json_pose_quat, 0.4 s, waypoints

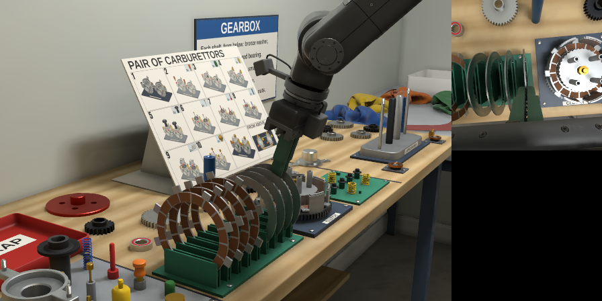R 504 -264 115, 23 -20 -95, -66 -76 0, 1. Base. Camera 713 662 394, -13 -96 -26, -99 13 1
{"arm": {"position": [0.504, -0.264, 0.115], "rotation": [0.053, 0.926, -0.346, 0.142], "gripper": 0.001}, "base": [0.000, 0.000, 0.000]}

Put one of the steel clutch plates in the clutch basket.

{"arm": {"position": [0.502, -0.269, 0.167], "rotation": [0.032, 0.923, -0.361, 0.129], "gripper": 0.000}}
